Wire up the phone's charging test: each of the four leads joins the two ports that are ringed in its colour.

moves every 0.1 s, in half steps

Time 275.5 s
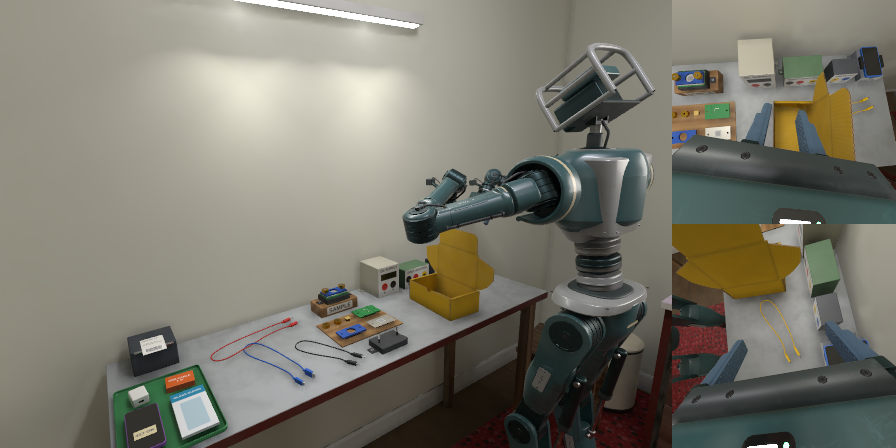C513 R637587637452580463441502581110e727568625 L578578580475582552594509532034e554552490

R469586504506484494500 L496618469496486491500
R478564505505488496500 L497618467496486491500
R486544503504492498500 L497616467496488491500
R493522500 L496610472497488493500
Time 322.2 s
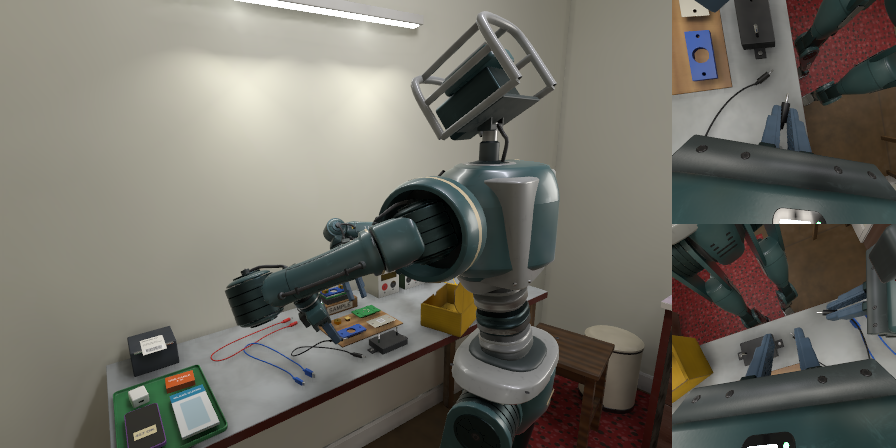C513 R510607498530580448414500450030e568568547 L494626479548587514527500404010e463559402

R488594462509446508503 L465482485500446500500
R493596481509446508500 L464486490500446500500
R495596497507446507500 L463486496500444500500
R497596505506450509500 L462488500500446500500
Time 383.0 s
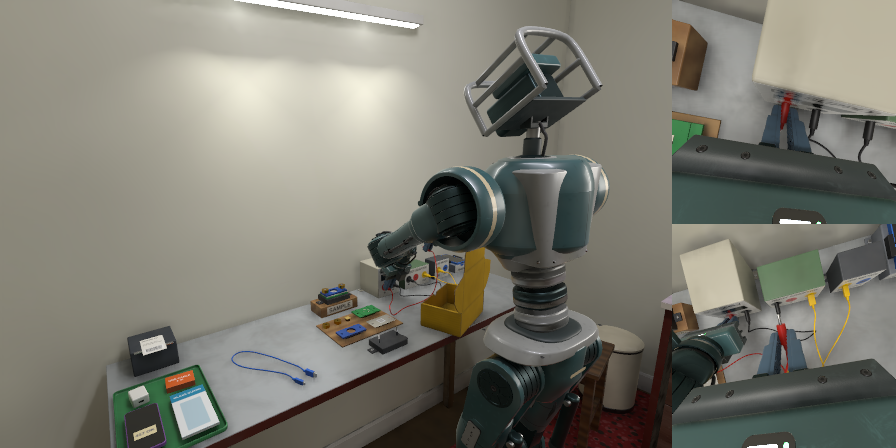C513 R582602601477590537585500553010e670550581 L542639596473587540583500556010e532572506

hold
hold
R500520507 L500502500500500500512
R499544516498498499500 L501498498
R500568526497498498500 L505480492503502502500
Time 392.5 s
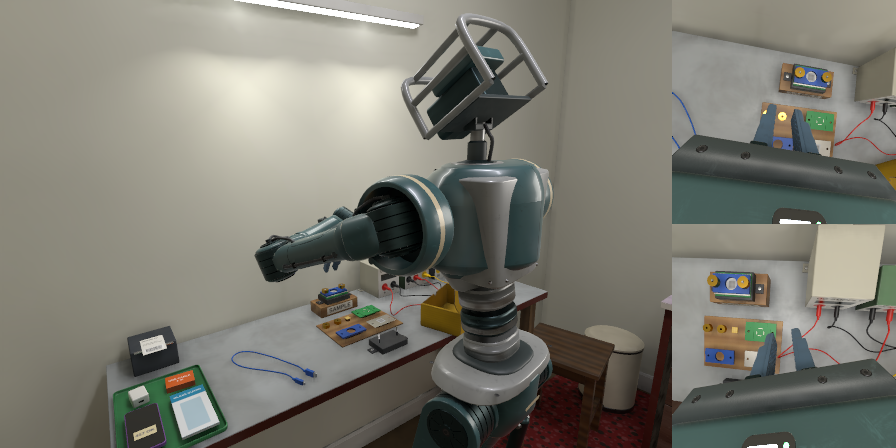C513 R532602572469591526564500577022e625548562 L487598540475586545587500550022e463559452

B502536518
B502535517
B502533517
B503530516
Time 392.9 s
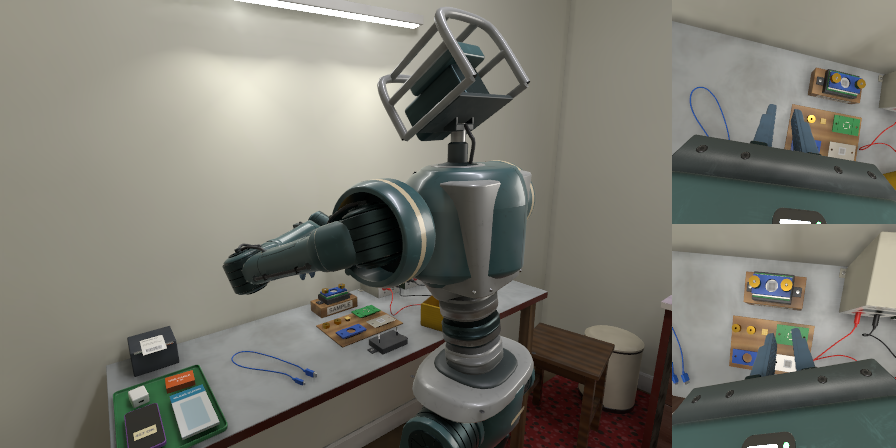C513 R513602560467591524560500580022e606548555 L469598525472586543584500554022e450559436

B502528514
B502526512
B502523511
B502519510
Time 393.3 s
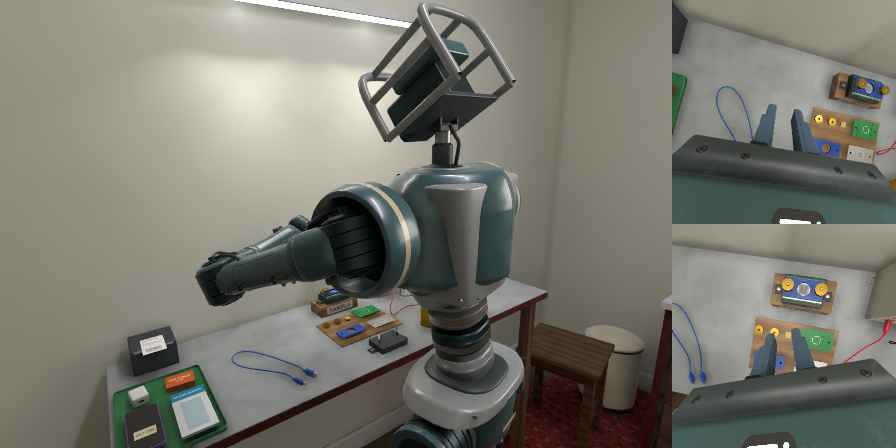C513 R499602550466591523557500582022e592548549 L457598514471586542582500558022e441559424

B501515508
B501511506
B501508504
hold
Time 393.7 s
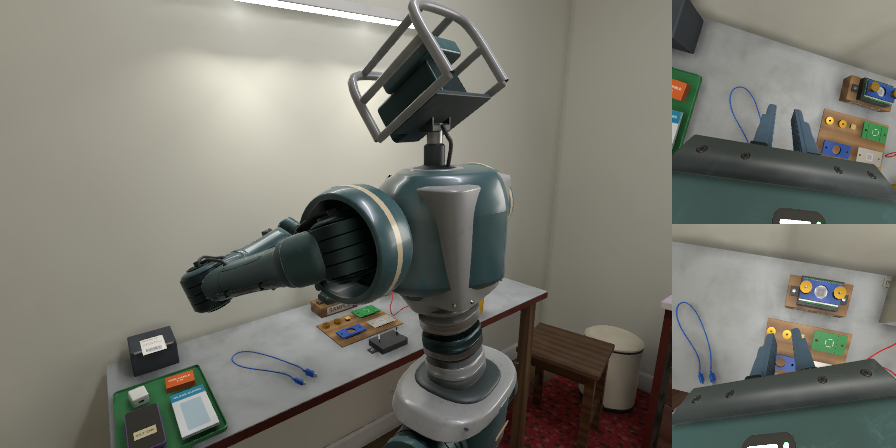C513 R493602546466591522555500583022e585548547 L451598509470586542580500559022e437559418

hold
hold
hold
hold
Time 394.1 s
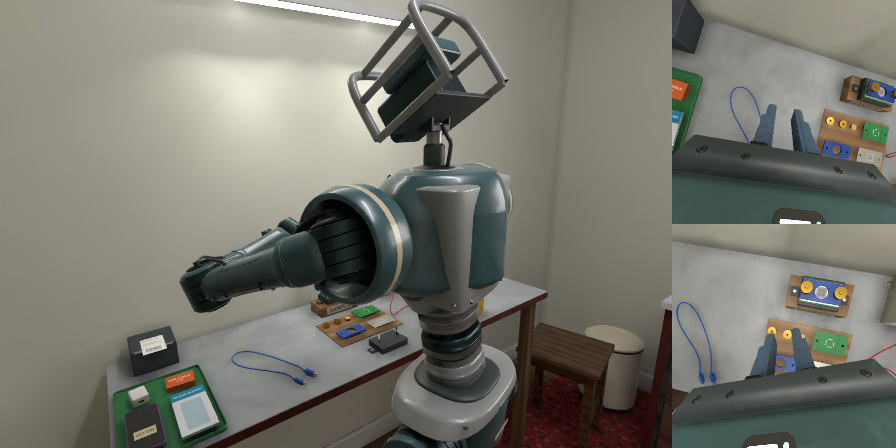C513 R493602546466591522555500583022e585548546 L451598509470586541580500559022e437559418

hold
hold
L503502499500498500503
L518510494497490498500
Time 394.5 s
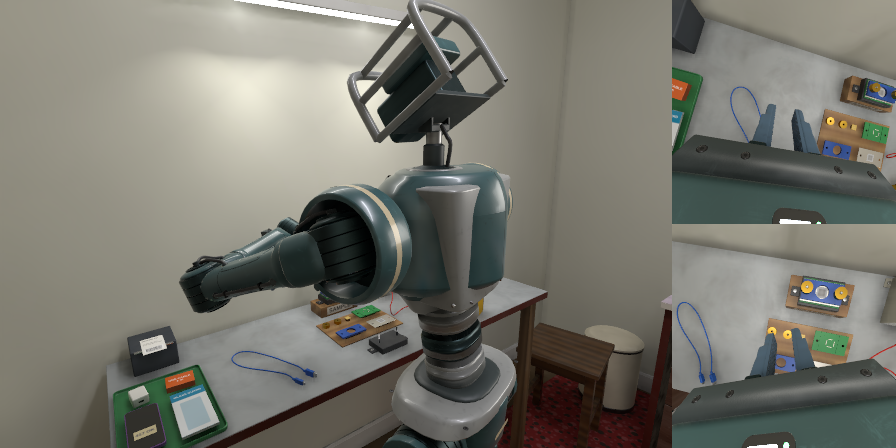C513 R493602546466591522555500583022e585548546 L451598509469586541580500560025e437560418

L535522489494482494503
L552540473493476493500
L560554453491476492500
L554562435493478493500
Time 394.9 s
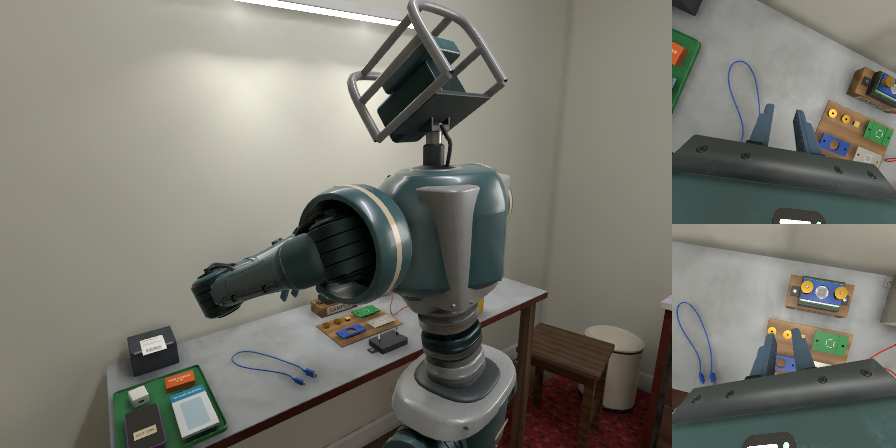C513 R493602546466591522555500583022e585548546 L461607503468589532570500572028e441565421

L549566425494482494500
L542566420496488495500
L539566418498492496500e497528456
L536566416497492498500e492516460
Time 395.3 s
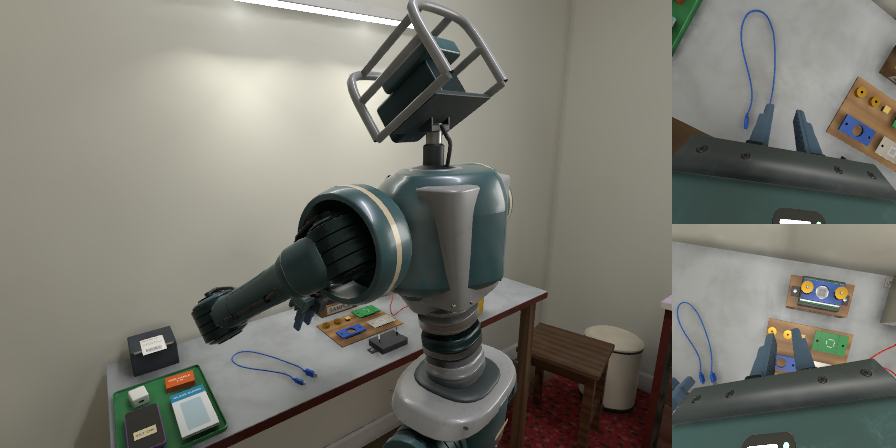C513 R493602546466591522555500584022e585548546 L471621485468591526562499579028e442574413

L533568420497492498500e499522460
L527574441498492496500e510532464
L518578464498492496500e516532475
L508564484497494498500
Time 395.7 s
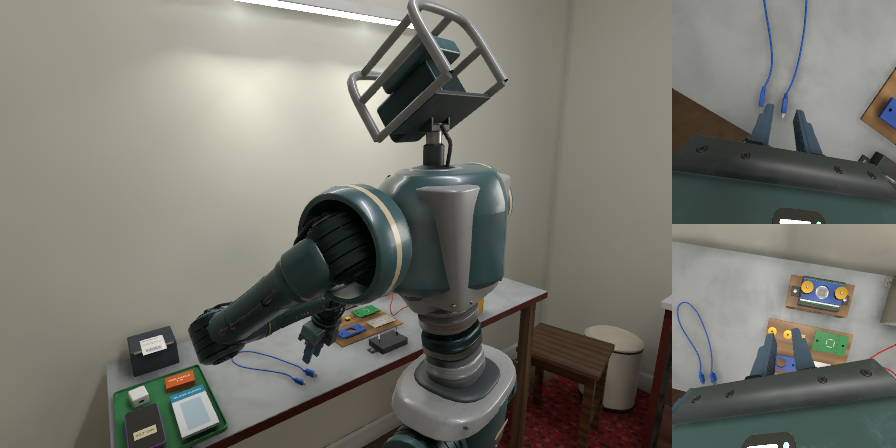C513 R493602546466591522555500583022e585547546 L477637472468592522557500582028e444580406

L501544494498496499500
L500522500
hold
hold
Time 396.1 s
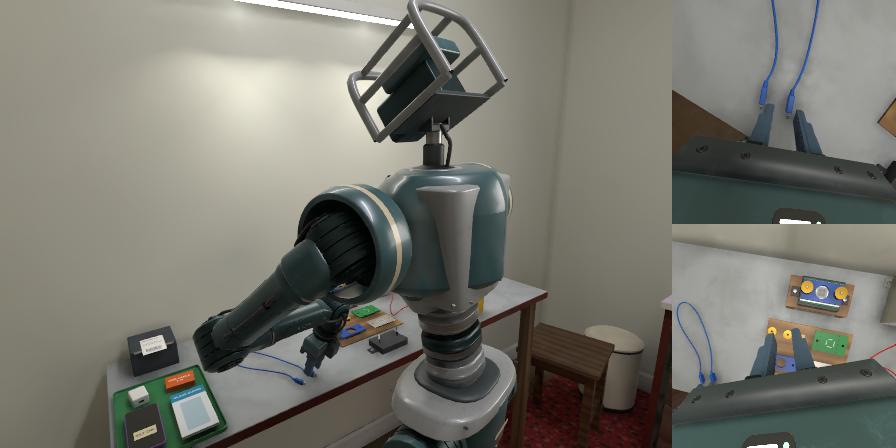C513 R493602546466591522555500583022e585547546 L477643471468593521555500583028e445582405

hold
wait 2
L500500500500500500497
L503502502500498500500
L507504504500496500496
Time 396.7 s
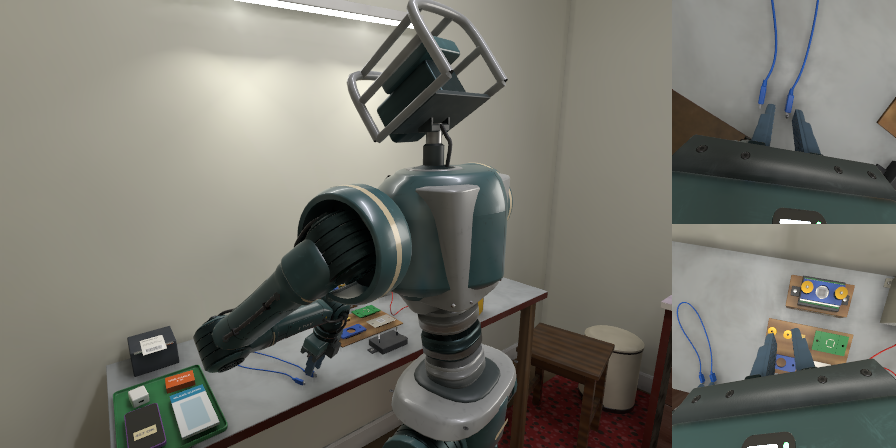C513 R493602546466591522555500583022e585547546 L478643472468593521554500584022e446582405

L508506505500496500500
L507508504500496500500
L503510502
L502510501
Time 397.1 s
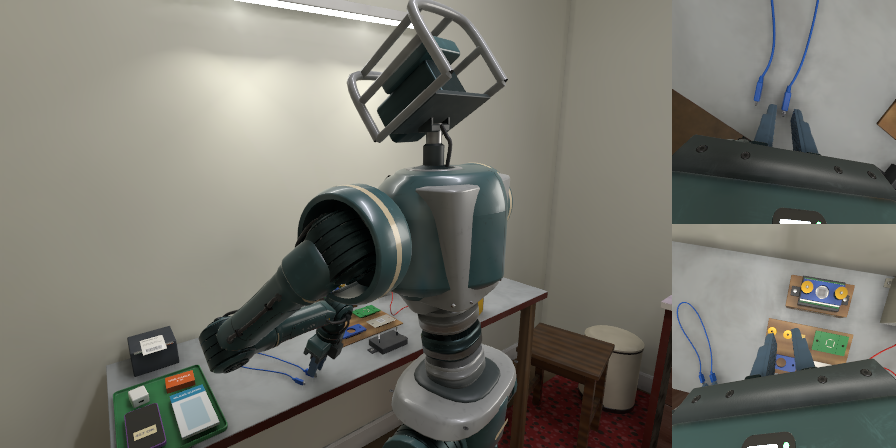C513 R493602546466591522555500583022e585547546 L479645472468593520552500585021e447584406

L500510500
L500512500
L500512500
L500510500
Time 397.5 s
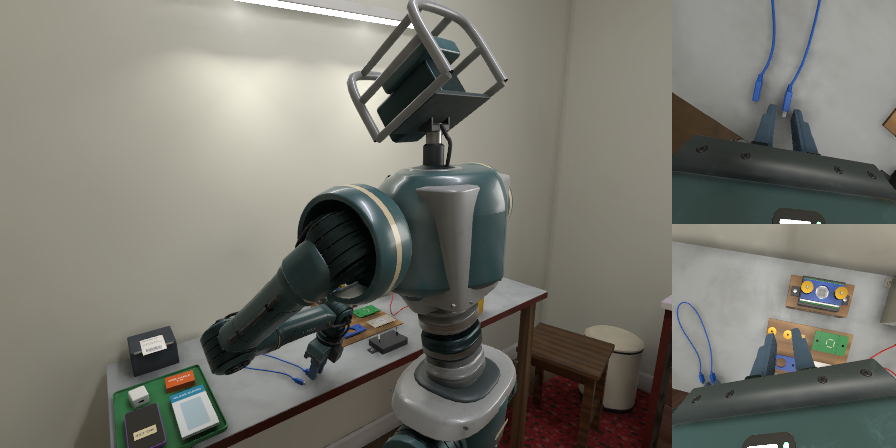C513 R493602546466591522555500583022e585547546 L479648472468593520552500585021e448584406

L500510500
L500510500
hold
L500500500
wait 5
L500500500500500500478
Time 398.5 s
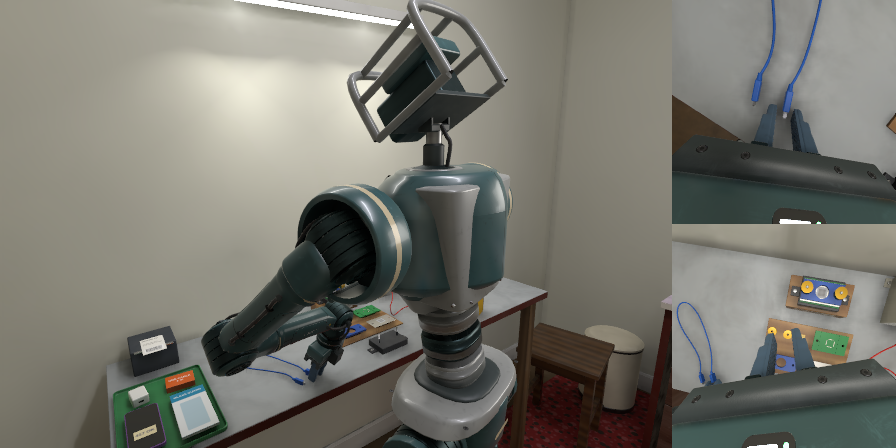C513 R493602546466591522555500583022e585547546 L479649472468593520552500585021e448585406

hold
hold
hold
hold
hold
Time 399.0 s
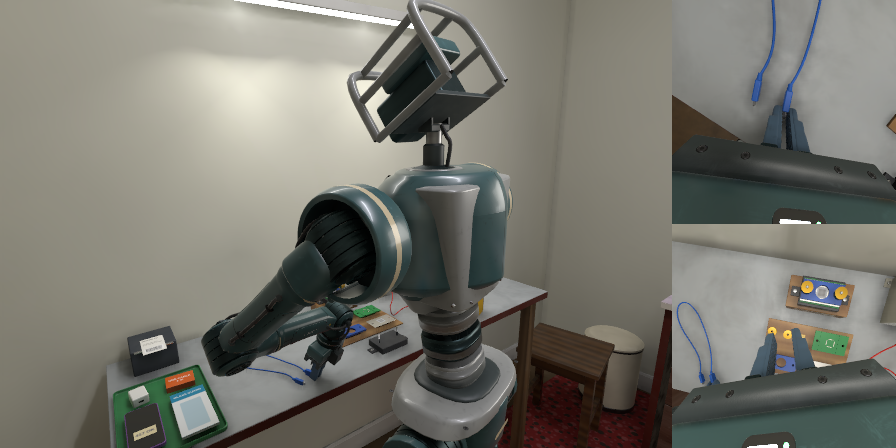C513 R493602546466591522555500583022e585547546 L479649472468593520552500585008e448585406

R481500512504490500500 L500476500503506495500
R459500524510478499503 L498450503505512492500
R438498532516468501500 L489428514507518488500
R427498537521460501504 L481416523508522484500
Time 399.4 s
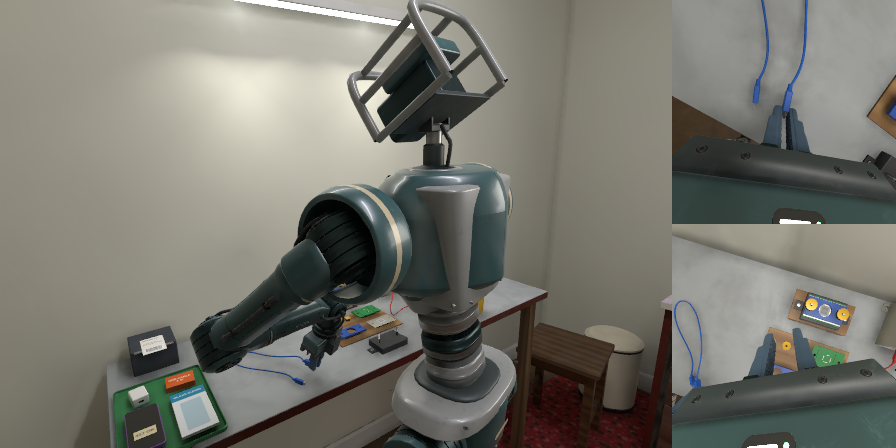C513 R485602550463590523542494590025e580548547 L478639474475593526559494580008e443580403

R424498540524454503500 L465414542508522484500
R424496535525452506500 L452422558508522484500
R428496528524452508500 L447430566507526481500
R433496520523452509503 L446436568509532477500
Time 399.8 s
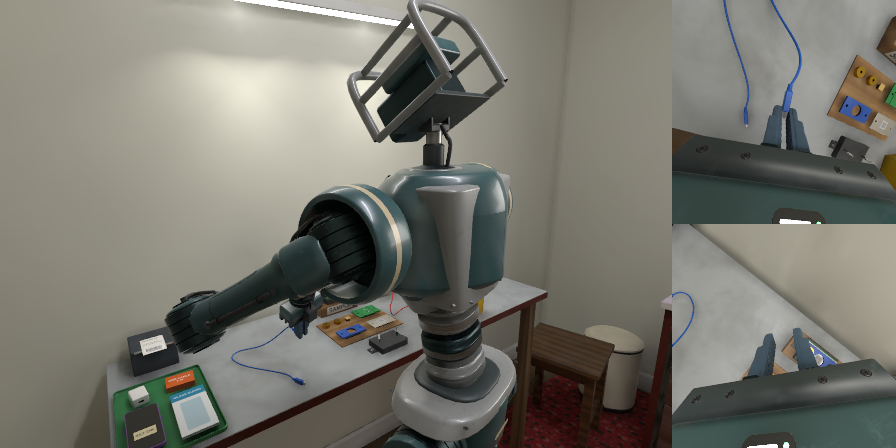C513 R468601558451584523509479597026e570549546 L469622485493594534571481568008e436569402

R441496508520450513500 L456446560509536475500
R449496499518450513500 L465454549506540471500
R461496487518452513500 L475460541506542468500
R470494477517452515503 L481466535506542468500
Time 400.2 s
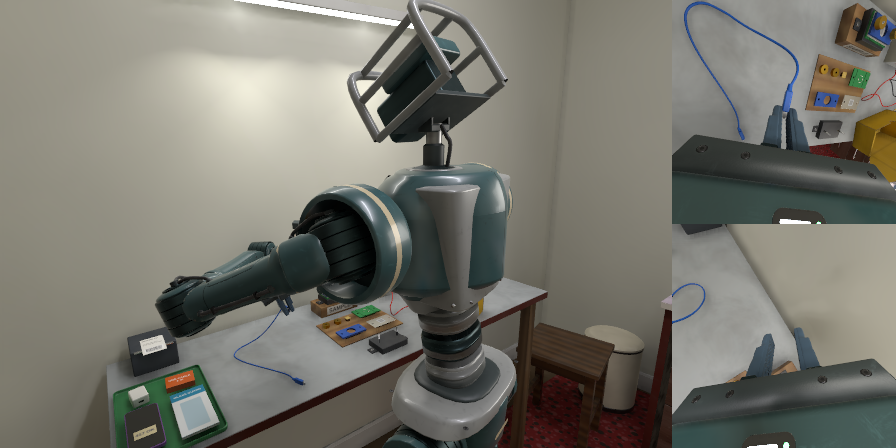C513 R457600558437576514477464591029e566550545 L460611497524590536581461544008e433563403

R482494465516450517500e511502502 L484470530503544469500
R493494458514450518500 L486474527499544471500
R506494445513450517500 L490476524498540473500
R516492432510450518503 L493482519499536476500
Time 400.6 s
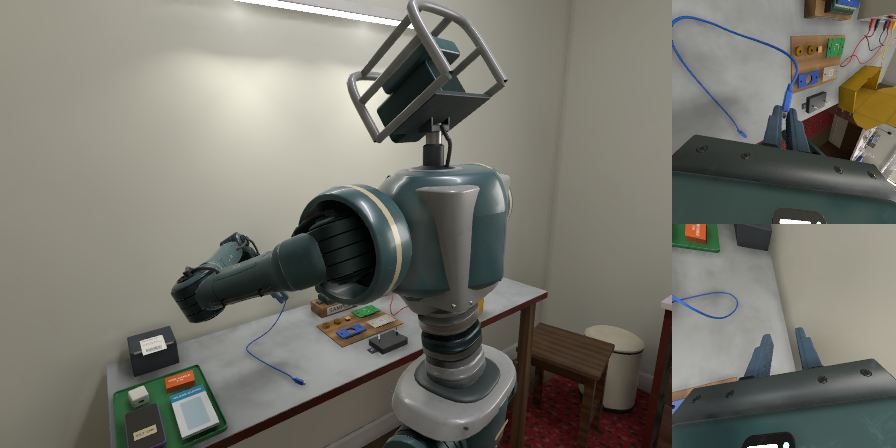C513 R455599548425566496452450572032e570551545 L457605503554581524579442518008e436561415

R527492423509450520500 L494486513499526483500
R534492415509450520500 L497490508497518489500
R540492409506450520500 L498496503499510494500
R538492408505450519500 L499500502
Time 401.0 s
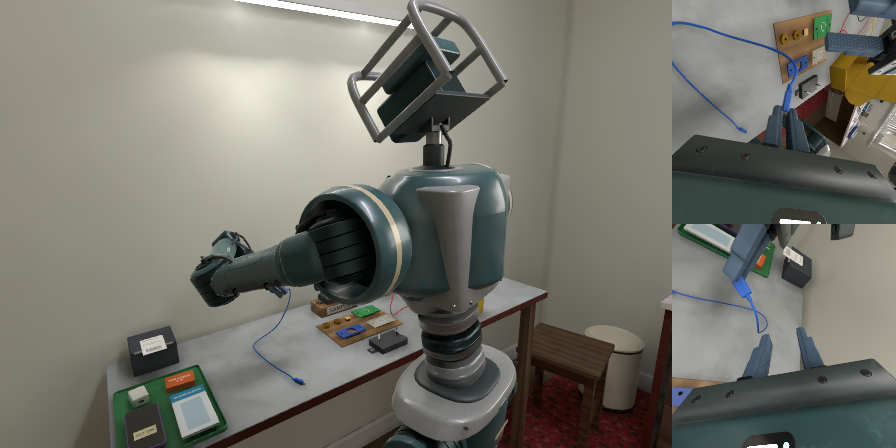C513 R462597530422555471438438548035e579556544 L456602505564575515575434507008e440559425

R517502419503452518500
R494512433501458517500
R480520452502468513500
R476518471502478508500
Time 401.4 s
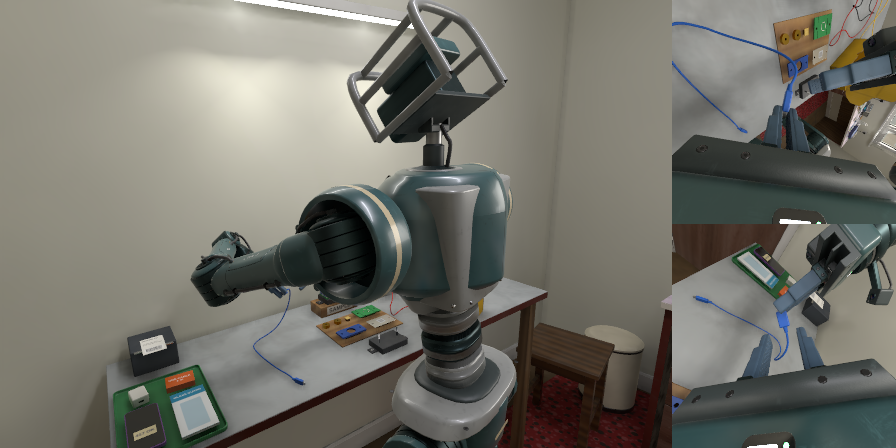C513 R462599516428547449435429527035e577565541 L456603505564575515575434507008e440559425

R483510485500488504500
hold
hold
hold
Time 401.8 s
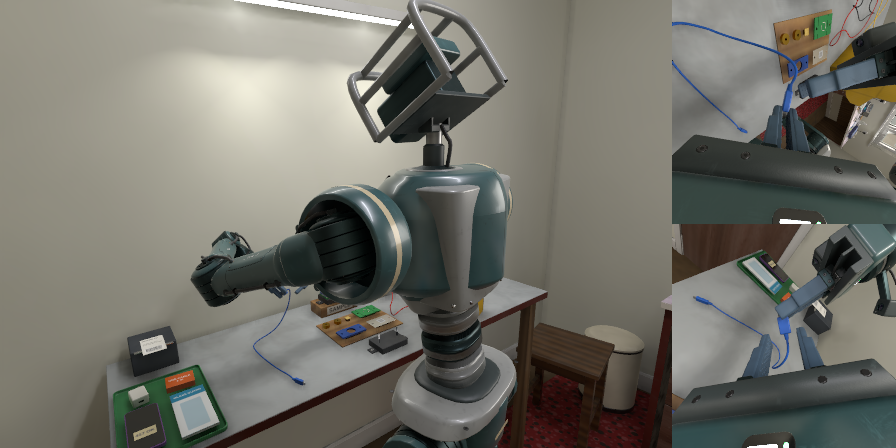C513 R460600514430545445435428524035e574567540 L456603505564575515575434507008e440559425

hold
R483510489501500498493
R470518479501500498491
R470516479
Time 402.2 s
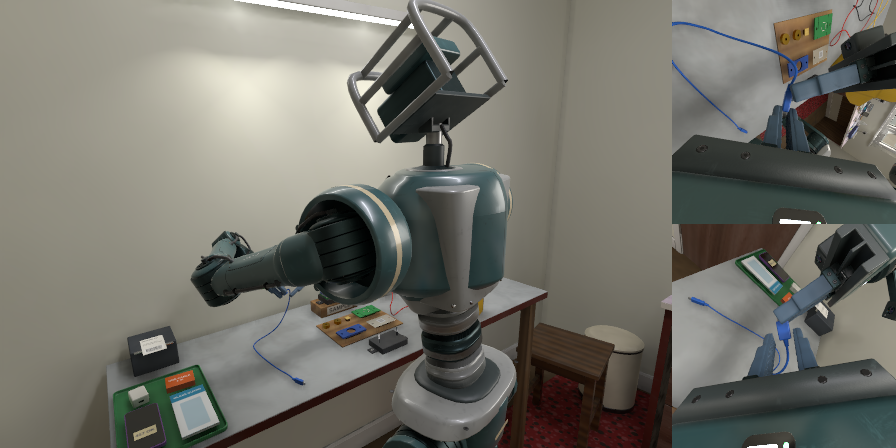C513 R456602511430546445435428524026e570568539 L456603505564575515575434507008e440559425

R481512488
R493506493
hold
R500500500
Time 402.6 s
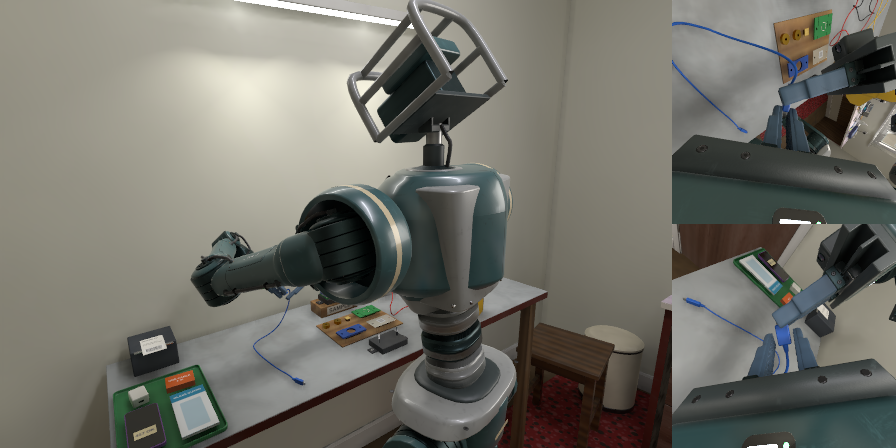C513 R455603510430546445435428524026e568569538 L456603505564575515575434507008e440559425

R500500500500500500474
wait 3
L500500500500500500513
hold
hold
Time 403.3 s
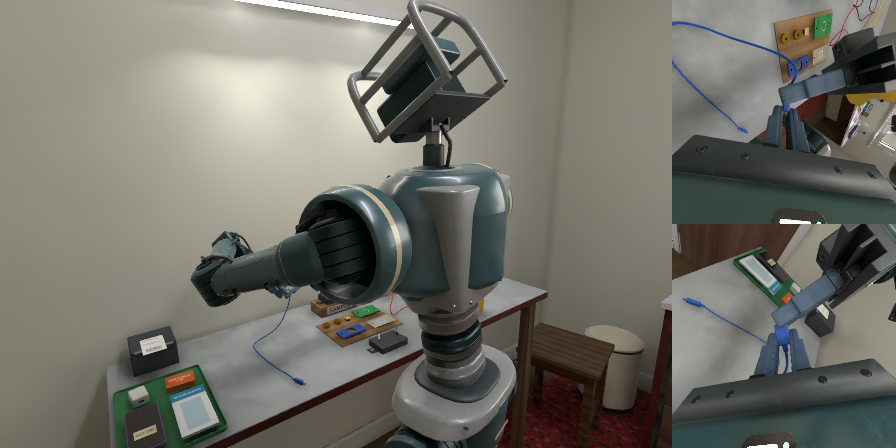C513 R455603510430546445435428524016e568569538 L456603505564575515575434507008e440559425

hold
hold
hold
L497498501500500500514
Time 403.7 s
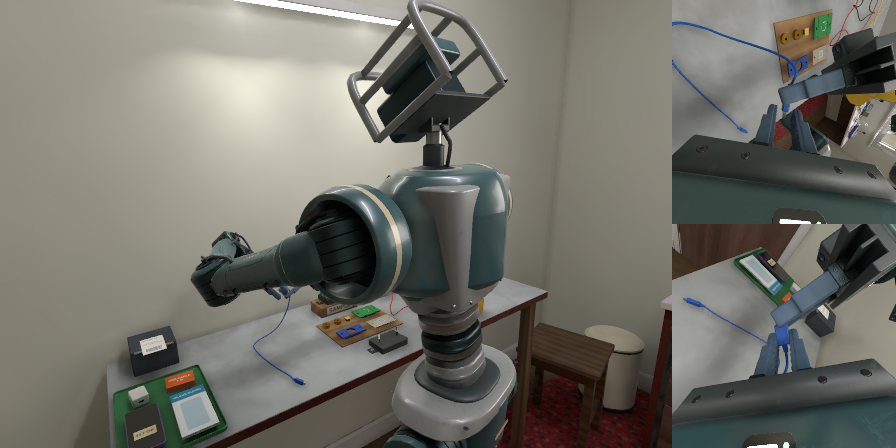C513 R455603510430546445435428524016e568569538 L456603505564575515575434507021e440559425

L491492499
L488484497500500500518
L484482495
L484482495
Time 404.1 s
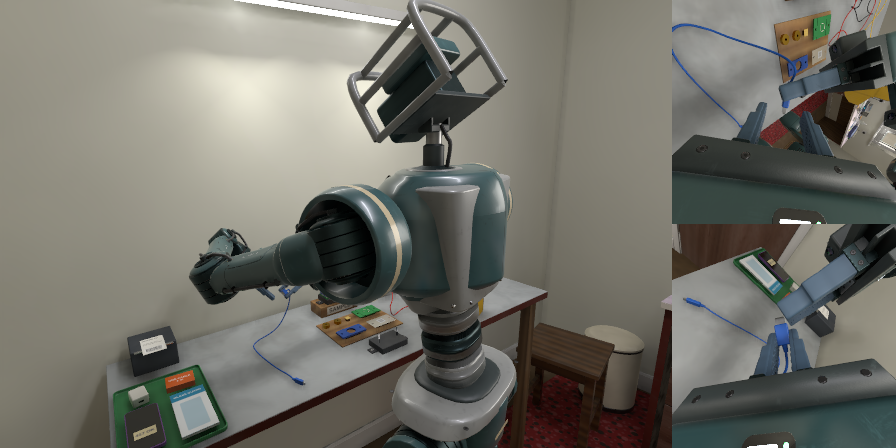C513 R455603510430546445435428524016e568569538 L454600504564575515575434507047e440557424

L489488498
hold
hold
hold
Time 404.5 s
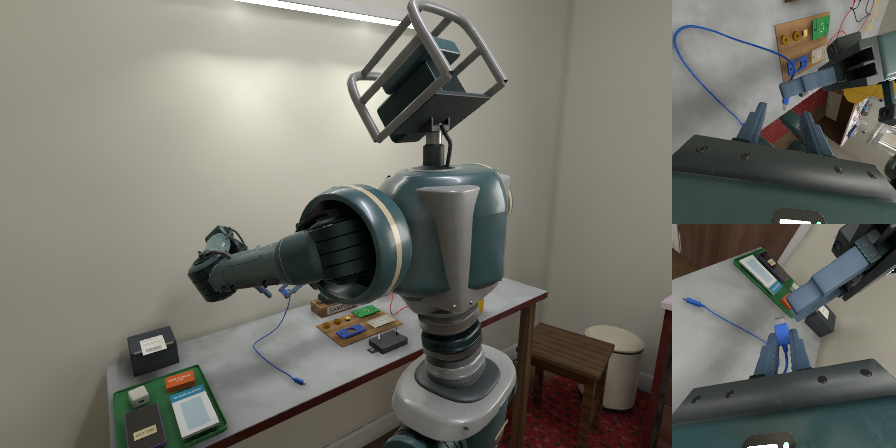C513 R455603510430546445435428524016e568569538 L452598504564575515575434507047e439556424

L488488493501492506495
L478478486503484511492
L490496470501474517500
L510526457501468524500
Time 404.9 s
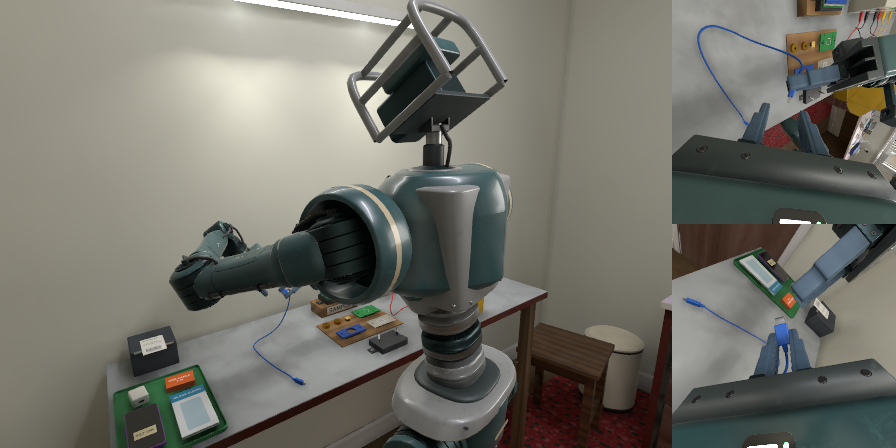C513 R455603510430546445435428524016e568569538 L450598499553581524580443519039e434556415

L527548446501462529500
L537556441501460529495
L543562438498458529500
L545564436495458530500
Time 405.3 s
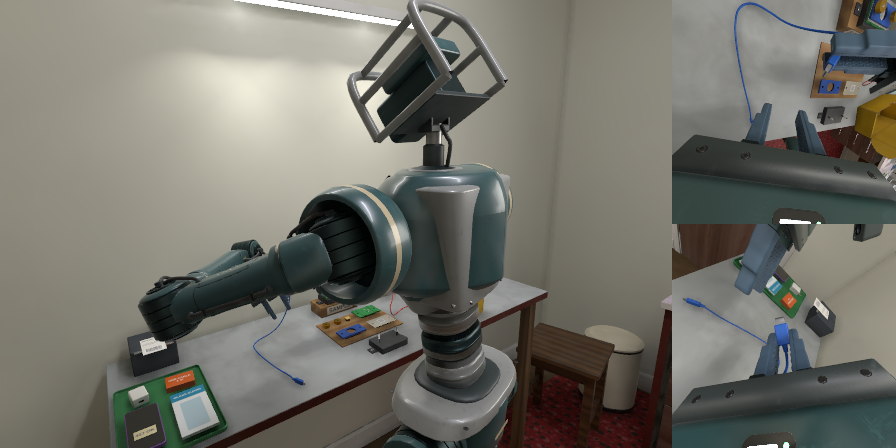C513 R455603510430546445435428524016e568569538 L458611486523591535581462544034e430560395

L545564436494458529500
L543566435491458530495
L543568435488458530500
L541568438487458529500
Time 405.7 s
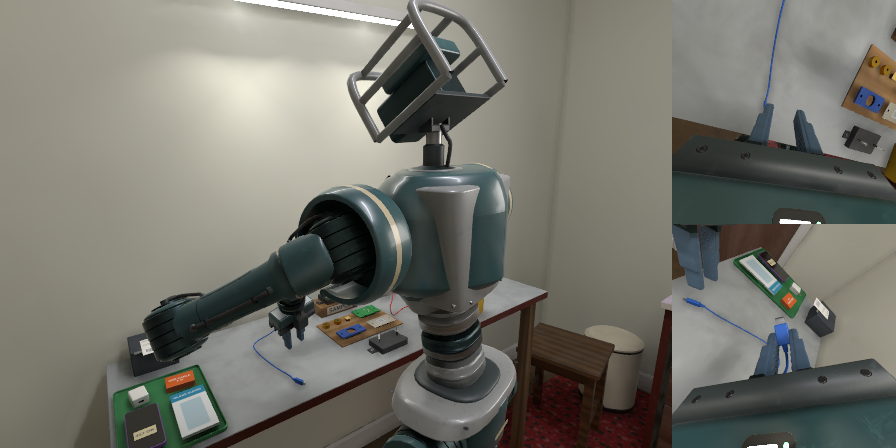C513 R455603510430546445435428524016e568569538 L468625471491595530570484570029e433567391

L533572450489462526500
L522578464489468521500
L512570481491478515500
L503550495495488508500
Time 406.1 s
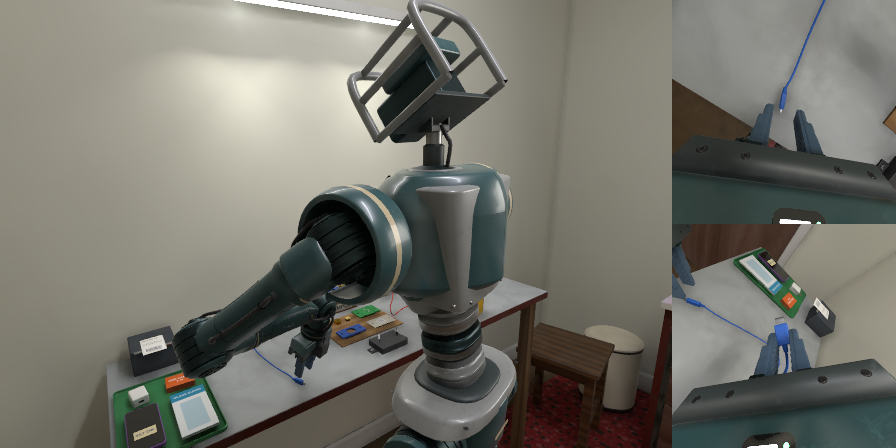C513 R455603510430546445435428524016e568569538 L472641465472594520555499584029e440579396

L500528500
hold
L500502500
L500500500
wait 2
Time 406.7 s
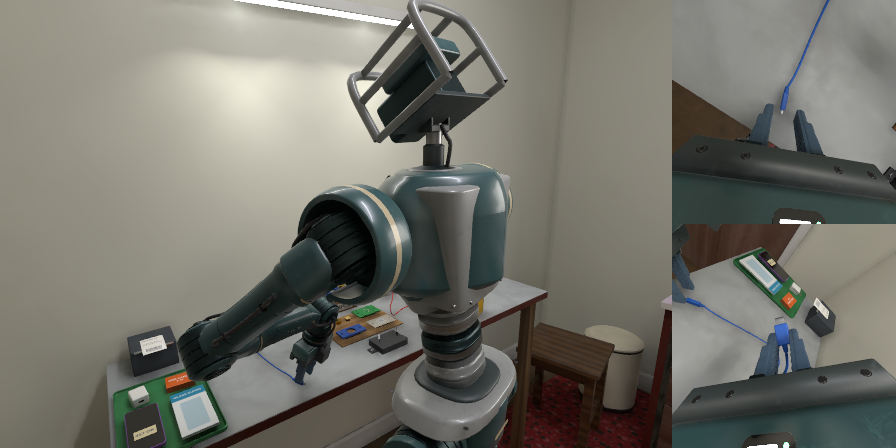C513 R455603510430546445435428524016e568569538 L472643465472594519554499584029e442580397

L500500500499500502495
L500504500
L500510500500500500496
L501512498
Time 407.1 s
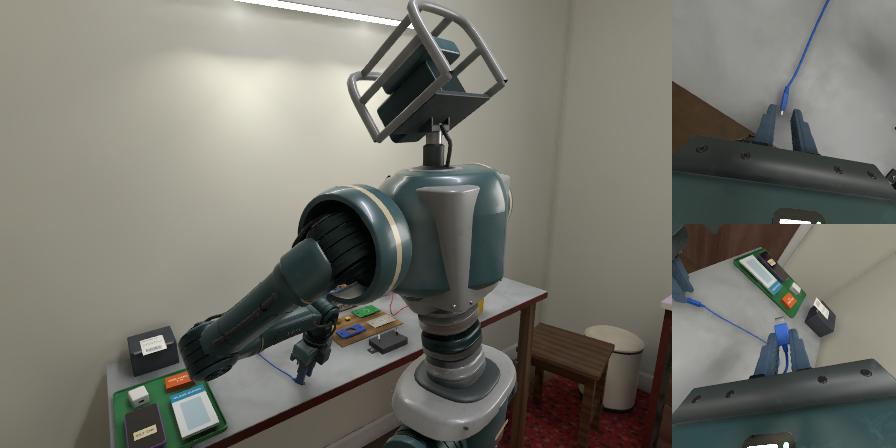C513 R455603510430546445435428524016e568569538 L472645465471594519554500584021e442581397

L501510498500498500500
L500510500
L500510500
L500510500
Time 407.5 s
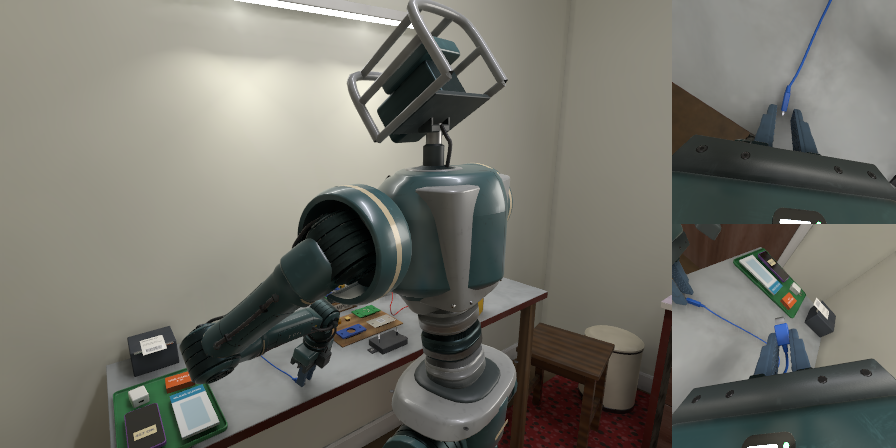C513 R455603510430546445435428524016e568569538 L472647465471594518553500585021e443582397

L500510500
L500510500
L500508500
L500510500e500496504
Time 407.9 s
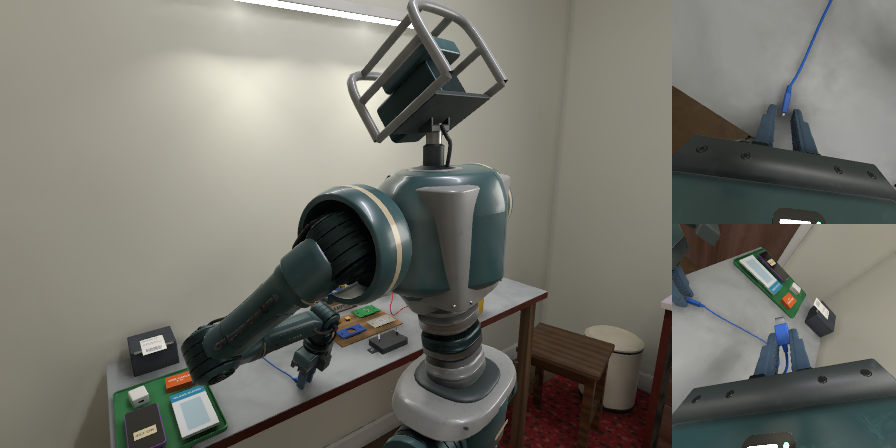C513 R455603510430546445435428524016e568569538 L472649465471594519553500585021e443582397

L502510501
L500500500
hold
hold
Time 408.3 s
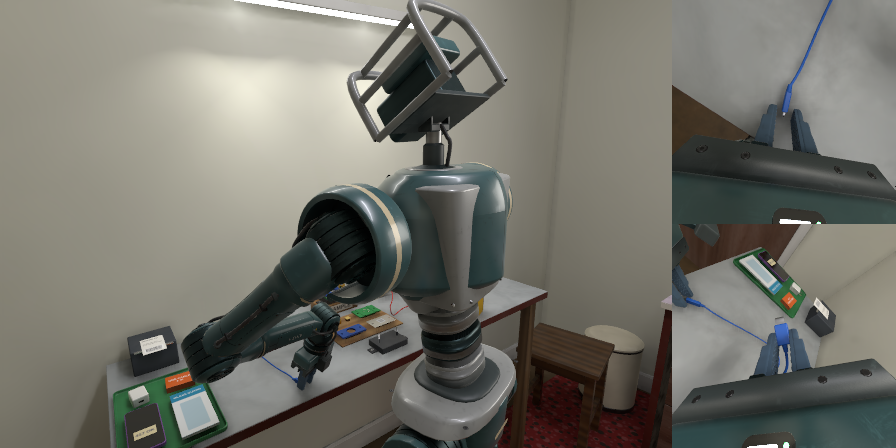C513 R455603510430546445435428524016e568569538 L472649465471594518553500585021e443582397

hold
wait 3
L500498500500500500479
hold
hold
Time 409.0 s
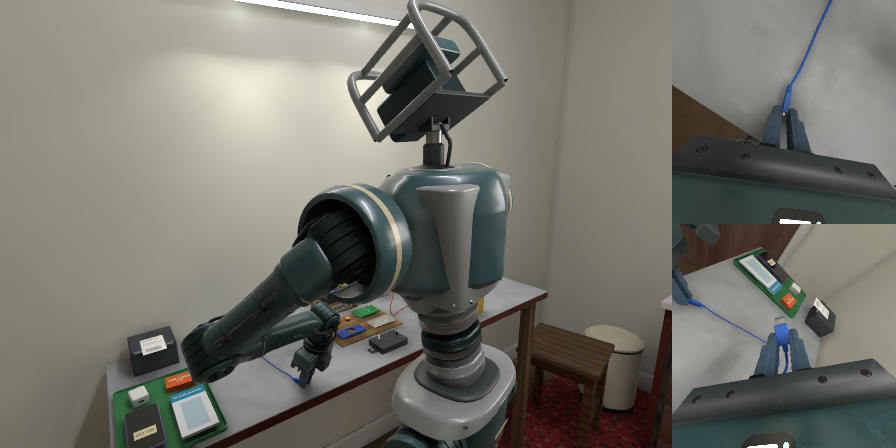C513 R455603510430546445435428524016e568569538 L472649465471594518553500585008e443582397

hold
hold
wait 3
R508488517499508497500 L500474500500504500500
R519472538499516494500 L499444502503506502500
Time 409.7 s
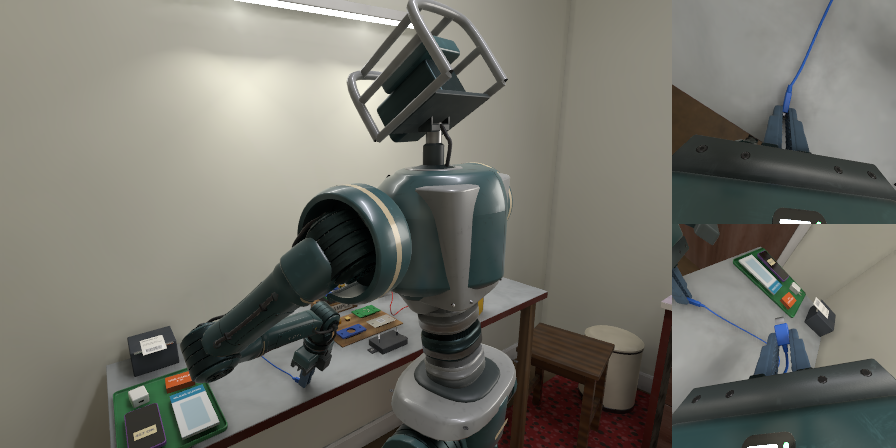C513 R455603511429546447434429525016e569568539 L472647465471594519554500584007e443581397

R530458558496524491500 L494414510506510501500
R535450569494532487500 L487398520508516503500
R540444576493538484500 L479390538511520505500
R543446579492542483500 L471392550513522506500
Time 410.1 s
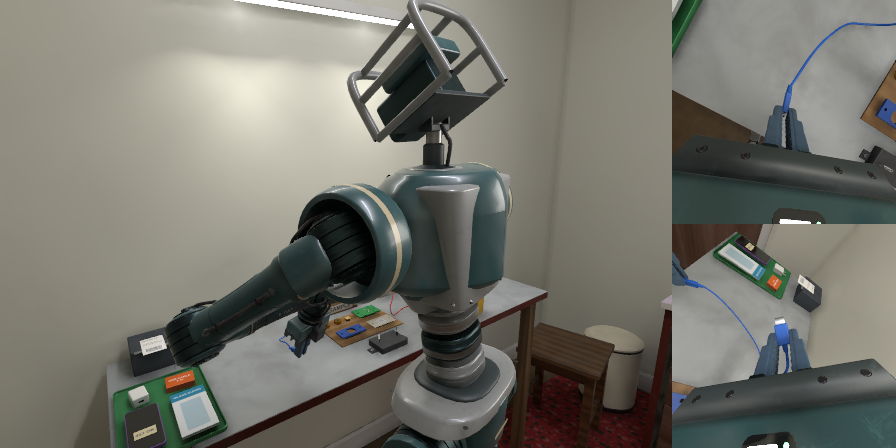C513 R463592525423552462436436543016e580557544 L470626469472592528563496577007e437573397

R539454569490546482500 L466392559514524504500
R535464554489546484500 L464394562515524502500
R530474542486546484500 L464396562515524502500e476440509
R528482534484548483500 L464396562515524502500e479440508
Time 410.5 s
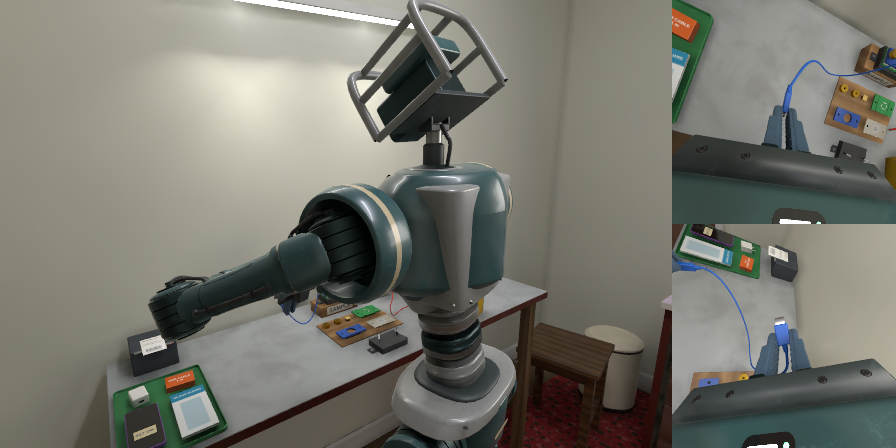C513 R471584538421559484448448568016e589546546 L462602483476587543576490564007e431560399

R526488526483548485500 L467402557513522501500
R523490519484546488500 L471414550512520500500
R521492515483542489500 L477434540510514499500
R519494512484538492500 L483454527507510500500
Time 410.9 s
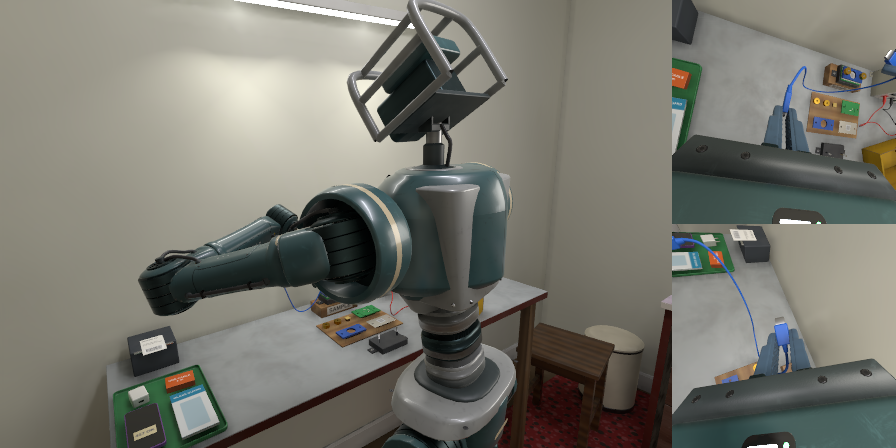C513 R476582543425566503470462587016e592543546 L456583494483583553585485551007e428551401

R514496508489528495500 L492478514
R508498505492520497500
hold
R502500501
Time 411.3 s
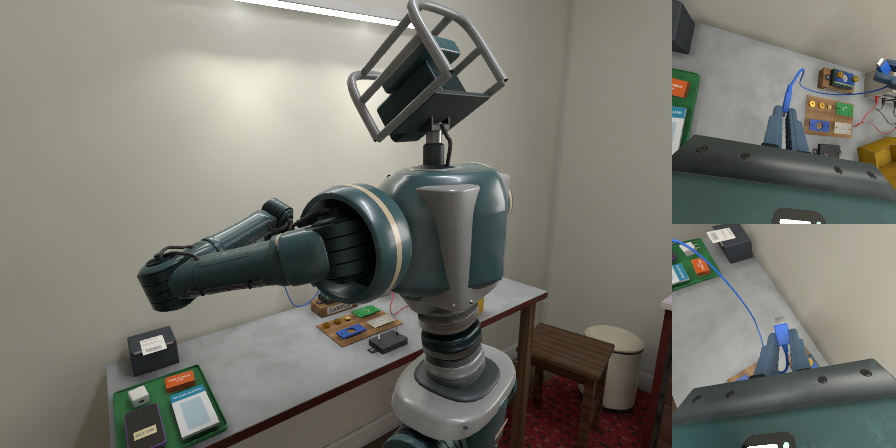C513 R478581544428569510483469593016e593543546 L455580495484582555586484548007e428550401

L500500500
hold
hold
hold
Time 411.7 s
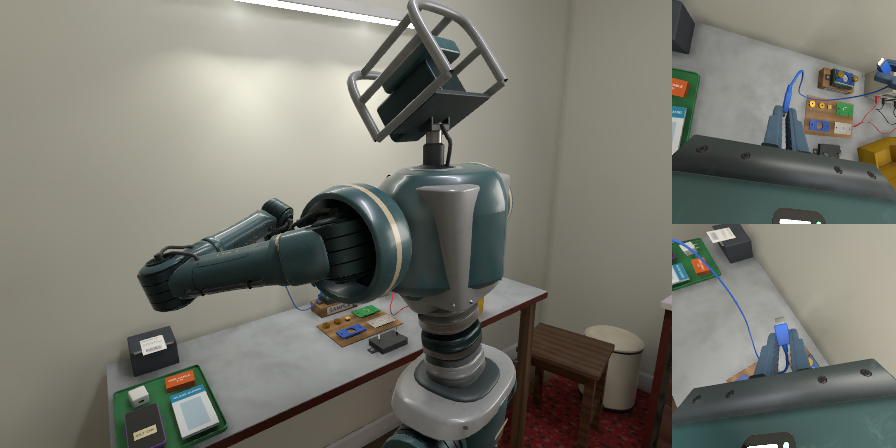C513 R478581544428569510483469593016e593543546 L455580495484582555586484549007e428550401

hold
B500498499
B500495496
B500491494
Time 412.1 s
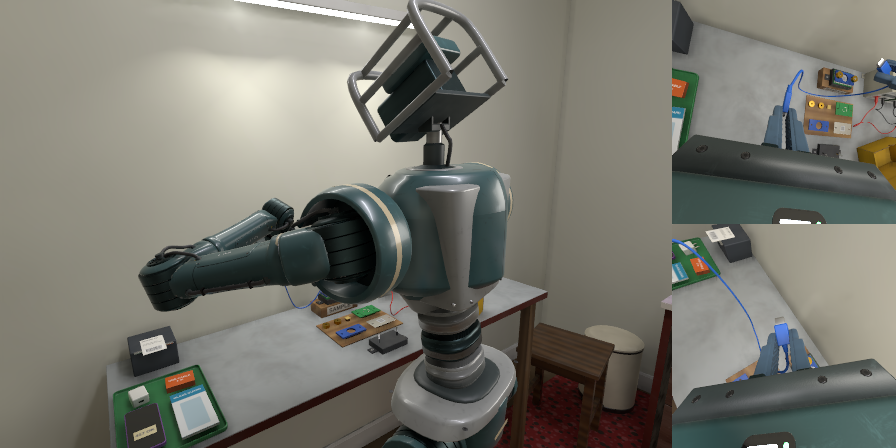C513 R479581545428569510483469593016e594543547 L456580496484582555586484548007e429550403

B500488492
B500486490
B500483488
B500480486
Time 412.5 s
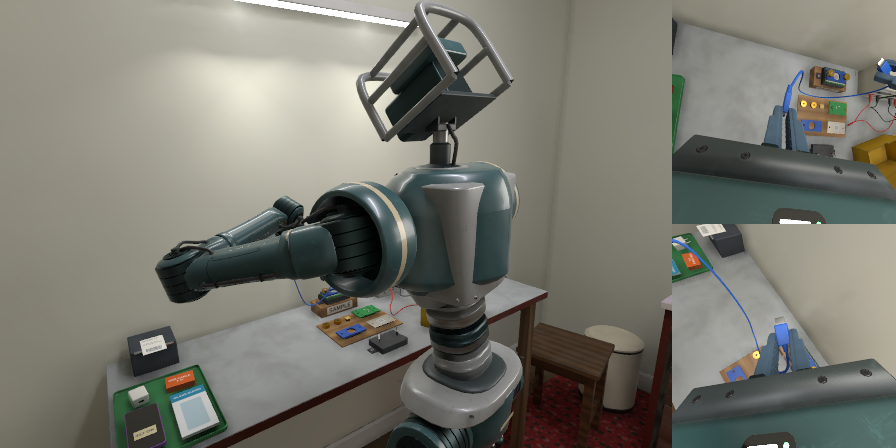C513 R487581552428569512486469594016e602543550 L462580504486582555588484546007e432550411

B500477484
B500475483
B500473481
B500470479
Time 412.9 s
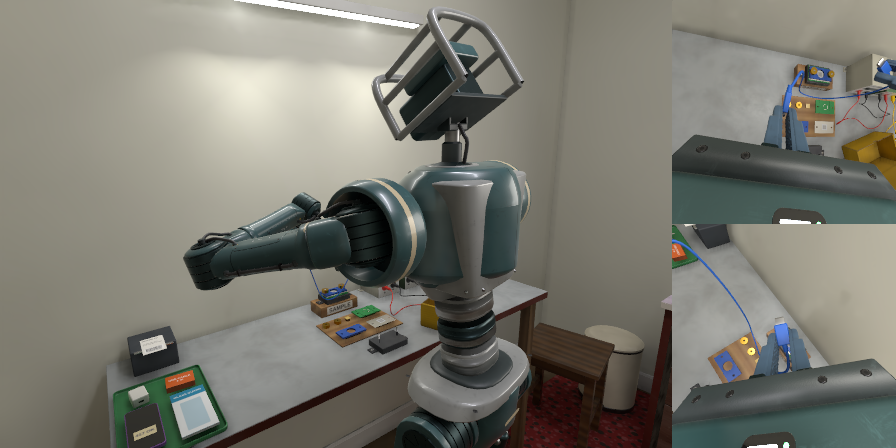C513 R502581563429569516491469595016e616543555 L474580516489582556590484541007e439550425

B499468478
B499467477
B499465476
B500464475
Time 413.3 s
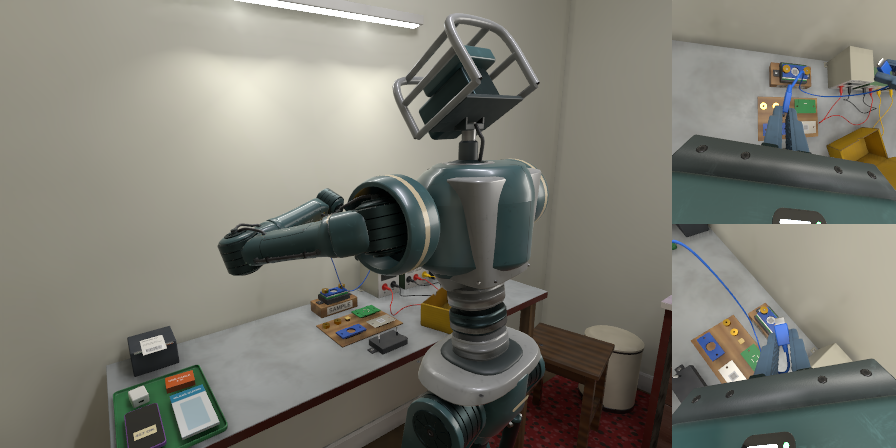C513 R522581576430569521498469595016e636543560 L491580532493582557593484534007e450550443

B500463474
B500462474
B499461473
B499461473
